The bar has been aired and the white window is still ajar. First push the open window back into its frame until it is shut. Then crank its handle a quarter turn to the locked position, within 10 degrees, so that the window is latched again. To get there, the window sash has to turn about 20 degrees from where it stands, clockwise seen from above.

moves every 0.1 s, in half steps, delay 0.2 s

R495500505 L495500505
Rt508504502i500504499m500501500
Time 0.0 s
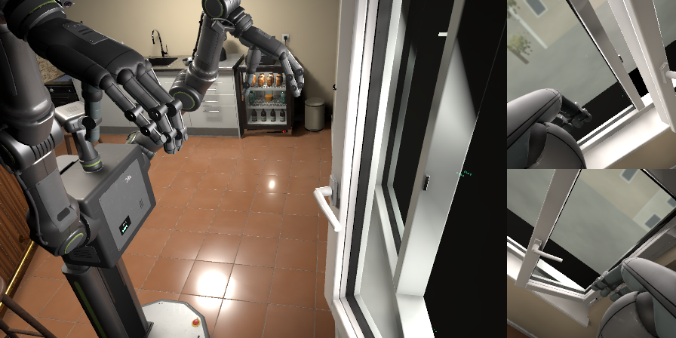C532 R451550364500600500598500481114t518487647i525624648m505625649r485625645l467623622e384561397 L504575471500600500402500518114t518513647i525376648m505376649r485375645l467377622e439585516

Rt544531501i502518492m500511498r500505499l500501500
Rt568567484i504534480m500527495r498514495l497505497
Rt556595460i506538472m500540486r496534483l492512492
Rt508599445i505526477m501541476r495538476l488519484
Rt477569459i503513487m501521485r497522485l489519481
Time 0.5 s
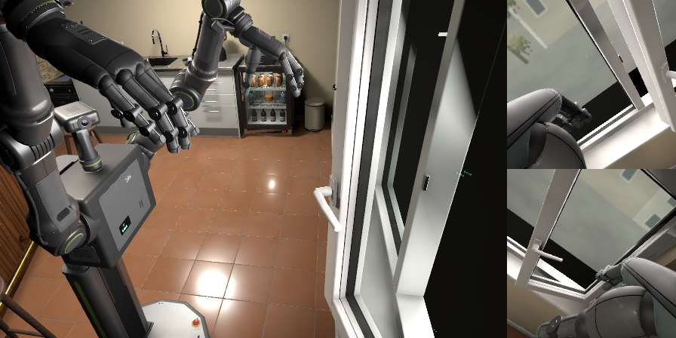C532 R451550364500600500598500481084t590554630i529656631m505655643r483644638l463628619e384561397 L504575471500600500402500519114t518513647i525376648m505376649r485375645l467377622e438585516

Rt480531480m500512489r498511489l494510488
Rt487509496i500504495m500506494r499506494l498504495
Rt493504499i500504495m500505495
R513502505499500496500
R542504505498498492500
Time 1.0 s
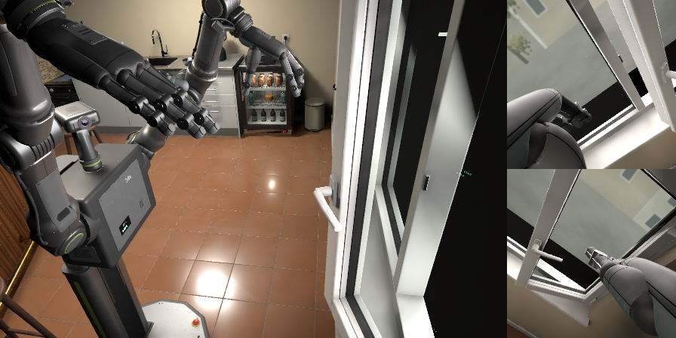C532 R451550364500600500598500481034t568622590i531666621m505682622r479673616l452646601e384561397 L504575471500600500402500518114t518513647i525376648m505376649r485375645l467377622e438585516

R574508510499498486500r500500499e580546482
R601512511497496480500e595558478
R608516516497496478500r500500499
R597518521497496478500
R582518524497498478500
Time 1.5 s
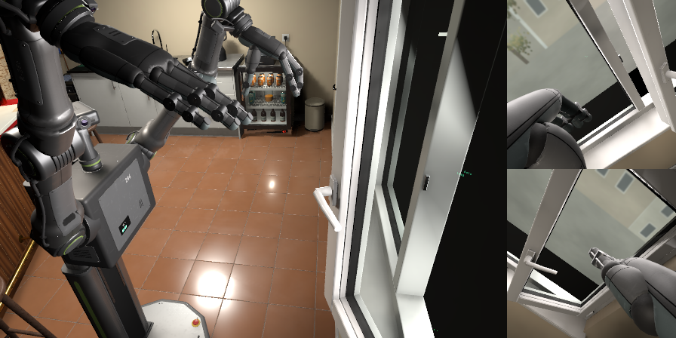C532 R467552364510599499598490483033t566624589i531666621m505683621r479672616l452646602e397569394 L504575471500600500402500518114t518513647i525376648m505376649r485375645l467377622e438585516

R568520527497498480500
R561528531497498480500
R555534532497496480500
R551540533495496481500
R547548536495498481500
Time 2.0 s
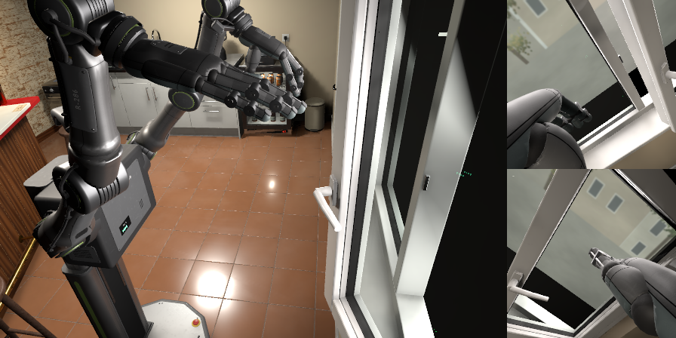C532 R484557369525597496596474485033t566624589i531666621m505683621r479672615l452646602e416588388 L504575471500600500402500518114t518513647i525376648m505376649r485375645l467377622e438585516

R540556540495498481500
R533562544495498481500
R527570547494498481500
R524580550493496479500
R523590554495496477500
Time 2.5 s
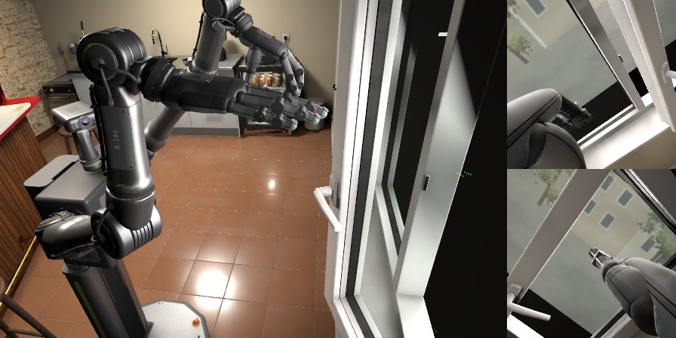C532 R493569377540591492591459488033t566624589i531666621m505683621r479672615l452646602e428610379 L504575471500600500402500518114t518513647i525376648m505376649r485375645l467377622e438585516

R522602559496494472500
R521612563495494470500
R520616567497492470500
R521616571499490469500
R525614572501486469500
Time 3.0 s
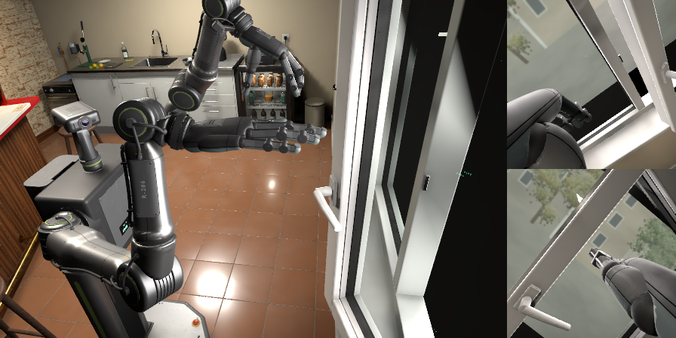C532 R499590389559580489580441493033t566624589i531666621m505683621r479672615l452646602e434641371 L504575471500600500402500518114t518513647i525376648m505376649r485375645l467377622e438585516

R531612573503486470500
R539608569504486472500
R541600562505486476500
R539586553504488483500
R532566540504492489500
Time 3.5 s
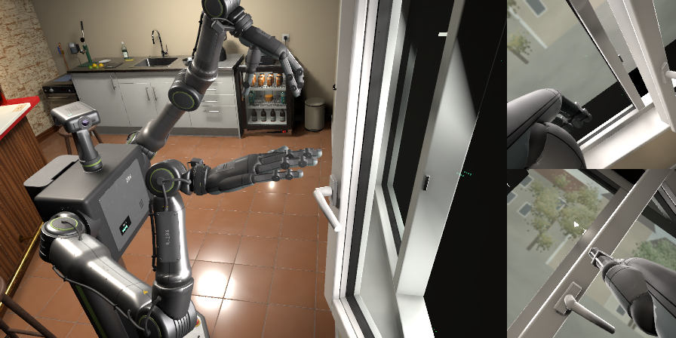C532 R508614403575566496566425499033t566624589i531666621m505683621r479672615l452646602e435674372 L504575471500600500402500518114t518513647i525376648m505376649r485375645l467377622e438585516

R518538525503496493500
R507516513
hold
hold
hold
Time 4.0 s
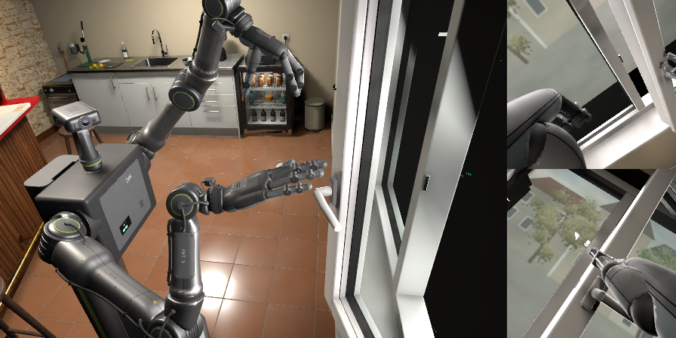C532 R512623408579561500561421500033t566624589i531666621m505683621r479672615l452646602e435686376 L504575471500600500402500518114t518513647i525376648m505376649r485375645l467377622e438585515

hold
hold
hold
R496494507
hold
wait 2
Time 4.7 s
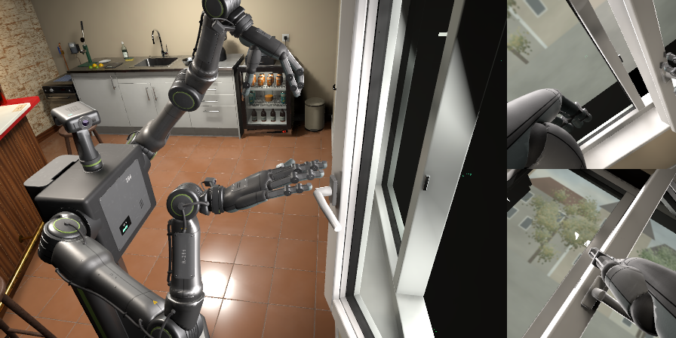C532 R512623408579561500561421500033t566624589i531666621m505683621r479672615l452646602e435686376 L504575471500600500402500518114t518513647i525376648m505376649r485375645l467377622e438585515

hold
R513498503
R526498504
R536498506
R537496508
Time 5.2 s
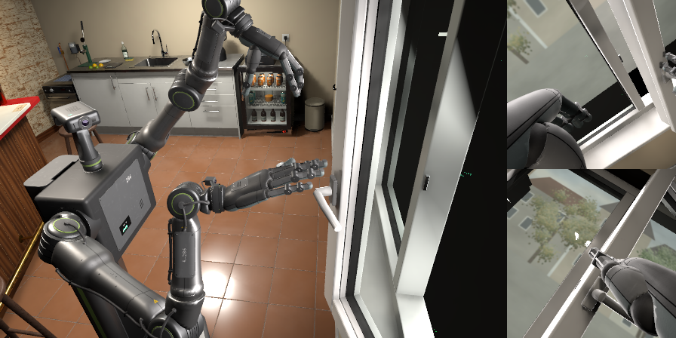C532 R514622409579562500562421500033t566624589i531666621m505683621r479672615l452646602e436686378 L504575471500600500402500518114t518513647i525376648m505376649r485375645l467377622e438585515

R539498509500502500500
R542498511500504498500
R550500513500506498500
R561500515500508498500
R573500516500510498500
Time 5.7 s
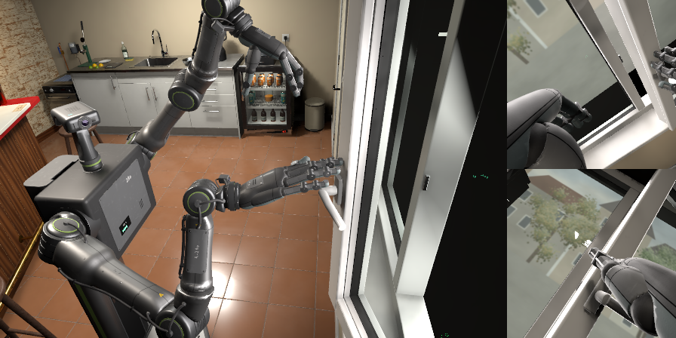C532 R522622410579561499561421499033t566624589i531666621m505683621r479672615l452646602e439686382 L504575471500600500402500518114t518513647i525376648m505376649r485375645l467377622e438585515

R582500516500510498500
R584500516500510498500
R583500512499510496500
R576500511499510496500m499499501
R572500508499510496500
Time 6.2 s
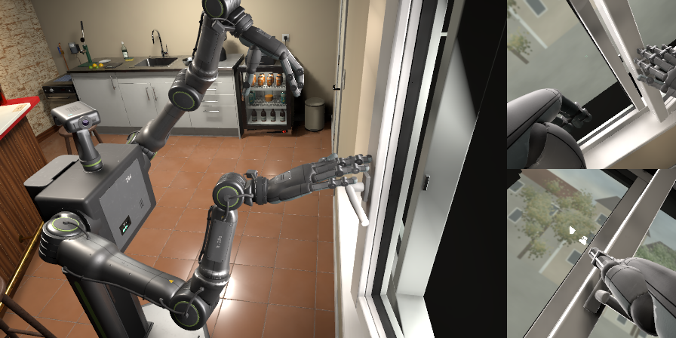C532 R539623412579560494560420495033t566624589i531666621m505683621r479672615l452646602e445686394 L504575471500600500402500518114t518513647i525376648m505376649r485375645l467377622e438585515

R563500506499510496500m500499501
R556498503499508496500
R549500501500506498500
R543498500500506498500
R535498502
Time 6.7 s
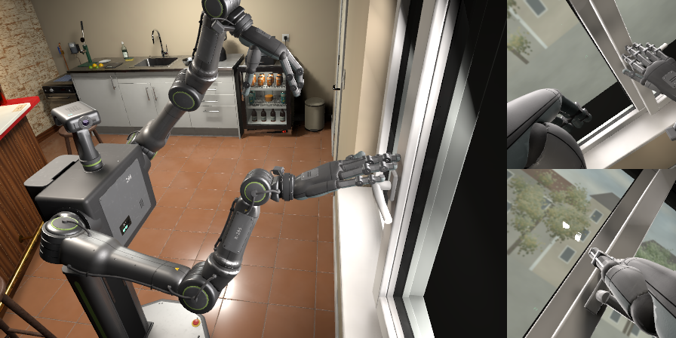C532 R555623412580559488558419491033t566624589i531666621m505682621r479672615l452646602e449682404 L504575471500600500402500518114t518513647i525376648m505376649r485375645l467377622e438585515

R527498502500504498500
R521498501m501500501
R515498501500502498500
R513498501500502498500m501500500
R513498501m501501498
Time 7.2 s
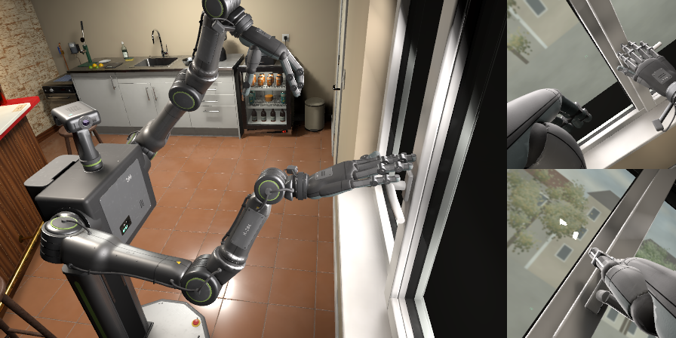C532 R561623412580558486557418490033t566624589i531666621m505683622r479672615l452646602e450679407 L504575471500600500402500518114t518513647i525376648m505376649r485375645l467377622e438585515

R511498502500502500500
R511498502500502500500m500500499
Rm500500499
R509500502m499500500
Rm499501499
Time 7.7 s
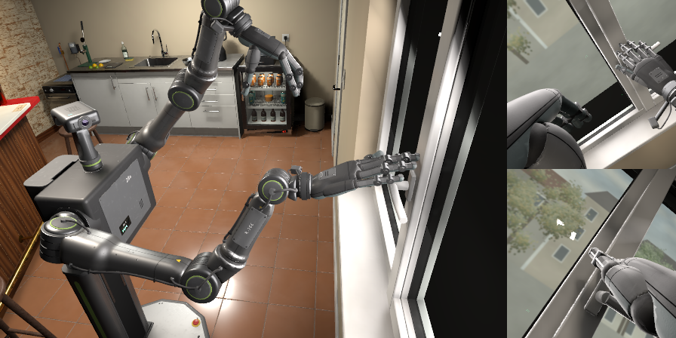C532 R563623412581556485555417489033t566624589i531666621m506682622r479672615l452646602e451678408 L504575471500600500402500518114t518513647i525376648m505376649r485375645l467377622e438585515

hold
Rm499500500
Rm499500501
R496500493
R484502477m499501499
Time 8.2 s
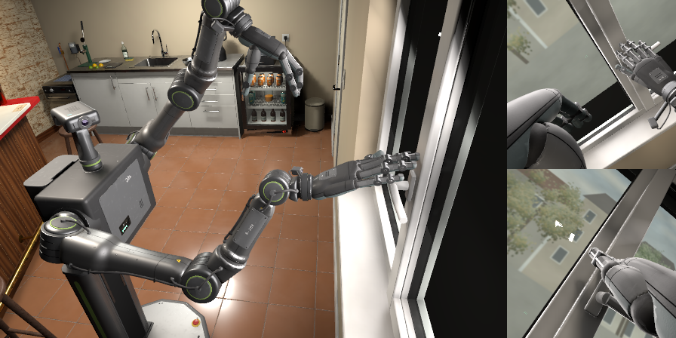C532 R564623412582555484554416489033t566624589i531666621m505682622r479672615l452646602e451679409 L504575471500600500402500518114t518513647i525376648m505376649r485375645l467377622e438585515

R473508455503500505500m499501499
R465516438505500505500
R465524430507500503500
R470534433506500501500
R481540445506500501500
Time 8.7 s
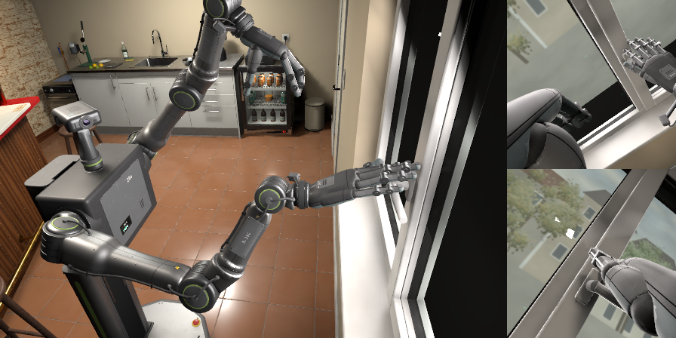C532 R559626402581557485556418487033t566624589i531666621m505683621r479672615l452646602e448682400 L504575471500600500402500518114t518513647i525376648m505376649r485375645l467377622e438585515

R489544463m501500500
R502544481504500501500
R511542495506500499500
R519544502510500498500
R527550502512500499500i500502498
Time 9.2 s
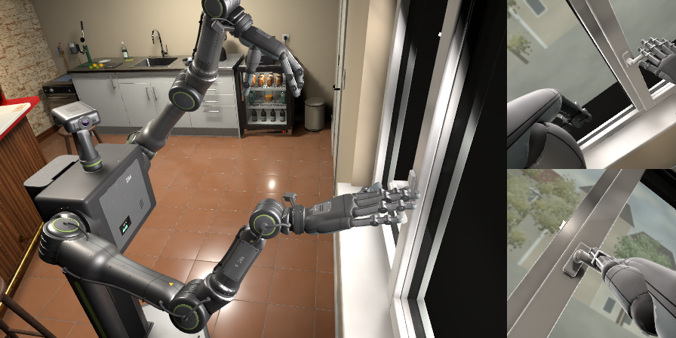C532 R557633395581557488555418485034t566624589i532669618m505683621r479672615l452646602e444688394 L504575471500600500402500518114t518513647i525376648m505376649r485375645l467377622e438585515

R530552507519500502500i500500499r500499501l500499501
R531556519531500501500m499500500r499499502l501499501
R528556533544500502500i499498501r499496506l501500500
R528560543550500503500i499497502m499496505r498493510l500501498
R527564547554498504500i499496504m499493508r498489515l500501499
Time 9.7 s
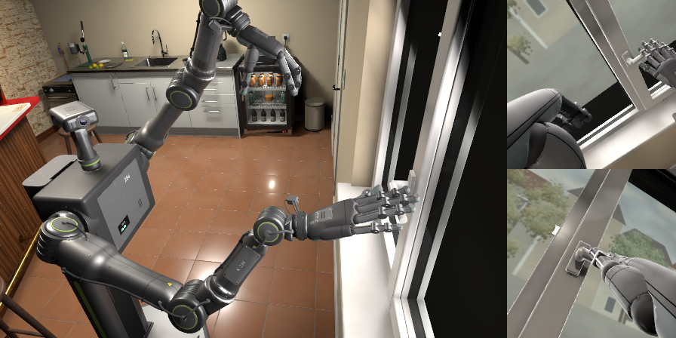C532 R560636397585552494549416475040t566624589i533676609m506687616r480680606l452646602e443692396 L503575471500600500402500519114t518513647i525376648m505376649r485375645l467377622e438585515

R530566550556496503500i499496504r497485519 L506504501
R533562552559496505500i499496504m498493508r497487517
R532556560559496505500i499496503m498494508r497487517
R531550565559494505500r496487517l500499500 L508502506
R530542567559494505500m498492510r496484521
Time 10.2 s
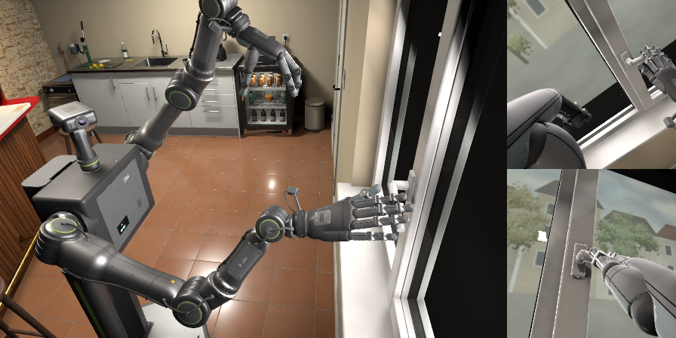C532 R561639408590543512542427447041t566624589i533676609m506688613r480683601l453647601e444697405 L503575470500600500402500519114t518513647i525376648m505376649r485375645l467377622e438585515

R528532569560492503500i498493507m498489513r497483522
R529526571560490503500i499494506m498488515r497481524
R527520574560490503500i499495507m499488515r497480525 L504502509
R526516576560488501500i499495507m499488515r497478526
R526510578559488499500i499495507m499487515r497478525
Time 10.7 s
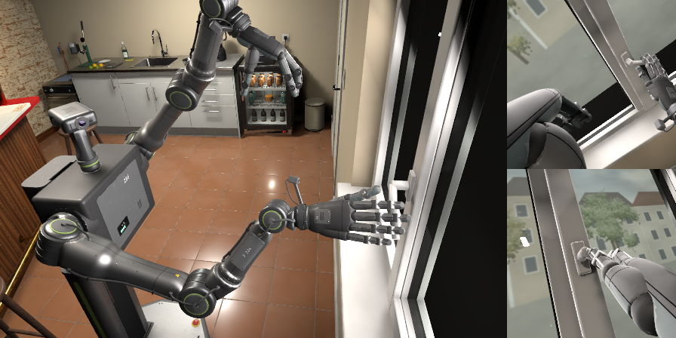C532 R563638417592532524538445426039t566624589i532673610m505688614r479682602l453646601e446699412 L503575470500600500402500518114t518513647i525376648m505376649r485375645l467377622e438585515

R526504578559486499500m499486516r498477525
R524496579559486499500i499494507m499485516r499475526
R524490579559486497500i499494507m499485516r499474526
R522484577556484495500i499495507m499485515r499473526
R521480575554484494500i499497504r500471525
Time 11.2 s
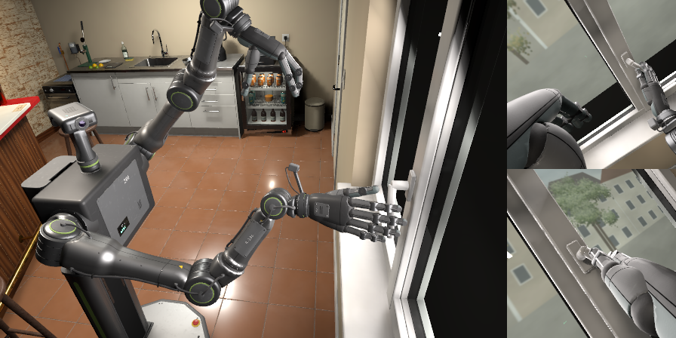C532 R564634426594514532535475410035t566624589i532671614m505682621r478675612l453646601e448696422 L503575470500600500402500518114t518513647i525376648m505376649r485375645l467377622e439585516

R519476572552482492500i499495506m500488512r500473524
R518476568546482494500m500489511r500474522
R516478562539482493500m500490510
R515480558531484493500i498496505m499492508r500477519
R515484554525484494500m499493507
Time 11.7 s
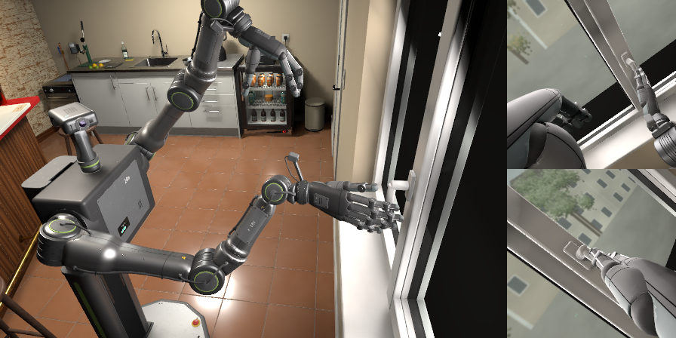C532 R565628432594500534534501406033t566624589i532670616m505679626r478670618l453646601e450692428 L504575470500600501402500518114t518513647i525376648m505376649r485375645l467377622e439585516

R515490554i498497504m499493507r500477519
R515494554m499494507r500477520
R515496554i498497503m499494506
R515496554i498497503m499493507
Ri498497503
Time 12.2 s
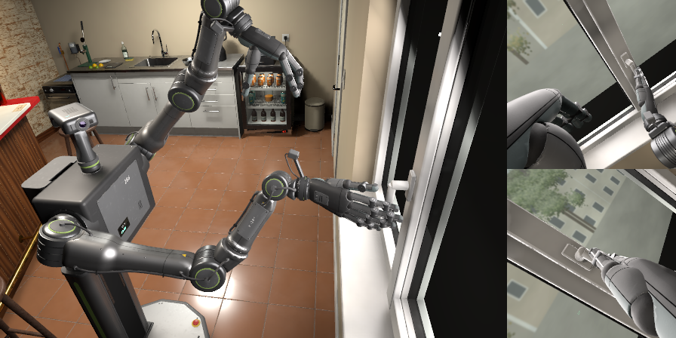C532 R565626432594496534534507406035t566624589i532671615m506682622r479673615l453646601e451690429 L504575469500600501402500518114t518513647i525376648m505376649r485375645l467377622e439585516

R513498548509482496500i498496504m499493507r500475522
R507500529505482497500
R501504506501482498500m498494507
R491506486496484499500m498495506r500474522
R477506472490486500500i499497503m498496504
R454502470482488502500i501500500m499495505 L496504501
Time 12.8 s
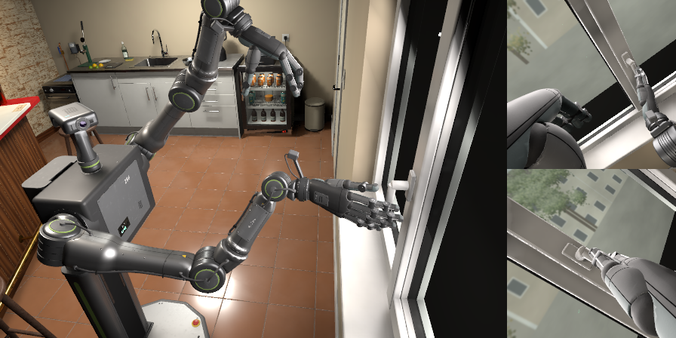C532 R565627432593498536536505407033t566624589i531669617m505679625r479670618l453646601e450692425 L504575471500600500402500518114t518513647i525376648m505376649r485375645l467377622e439585516

R427496476476490503500i501503497m501503496r500485512
R396486485472494502500m501506493r501492506
R376478496468496503500i501502498m501507493r501495502
R372474505468498505500m501504496r500513489
R378476512469498507500r500521483
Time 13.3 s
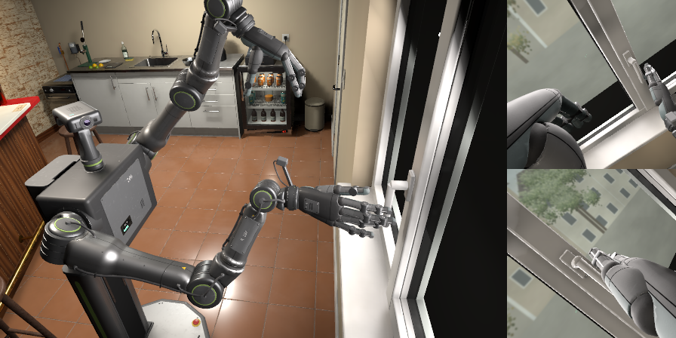C532 R555628427592506540540493409033t566624589i531670616m504679625r479651635l453646601e447698417 L505576471499600500402499518114t518513647i525376648m505376649r485375645l467377622e438584516

R397482516473498506500r500518484
R418486517479496505500r500508492
R448488514486496503500r500503497 L497502507
R472492513 L496500507
hold
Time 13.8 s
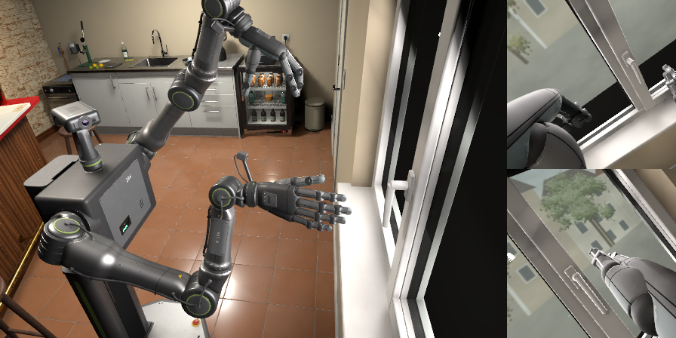C532 R531624427591517538541476412035t566624589i532670616m505683621r479671617l453646601e445702414 L504575471500600500402500519114t518513647i525376648m505376649r485375645l467377622e438585515

R495496505 L495500505
hold
hold
hold
hold
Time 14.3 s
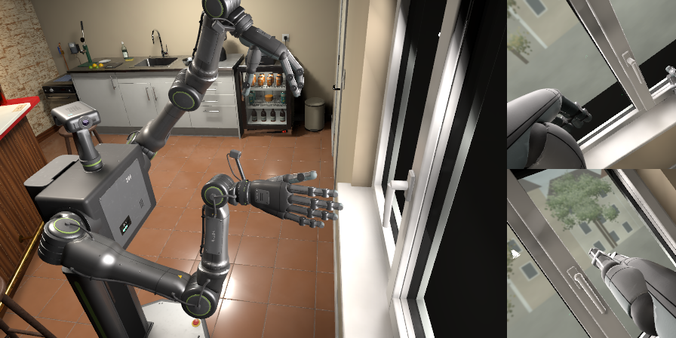C532 R528624428590519538542474413035t566624589i532670616m505683621r479673616l453646601e445702413 L504575471500600500402500518114t518513647i525376648m505376649r485375645l467377622e438585515

hold
hold
hold
hold
hold
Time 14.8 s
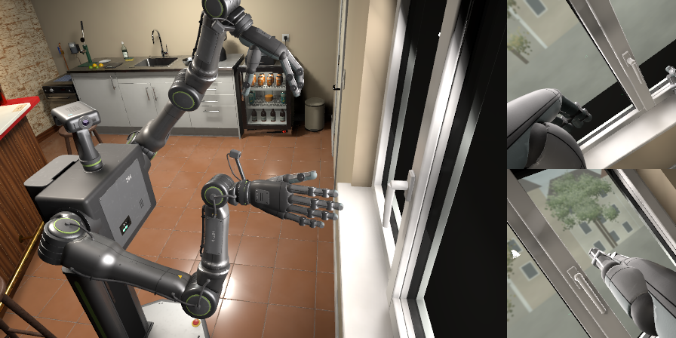C532 R528624428590519538542474413035t566624589i532670616m505683621r479673616l453646601e445702413 L504575471500600500402500518114t518513647i525376648m505376649r485375645l467377622e438585515

done
